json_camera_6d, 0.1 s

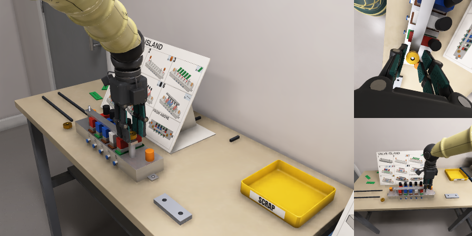R -120 32 936, -1 89 45, 79 -28 55, 35. Camera 570, 0 -89 -45
{"arm": {"position": [-0.120, 0.032, 0.936], "rotation": [-0.617, -0.360, 0.700, 0.787, -0.276, 0.552], "gripper": 0.035}}

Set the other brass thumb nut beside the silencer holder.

{"arm": {"position": [-0.121, 0.031, 0.936], "rotation": [-0.192, -0.447, 0.874, 0.981, -0.084, 0.172], "gripper": 0.035}}
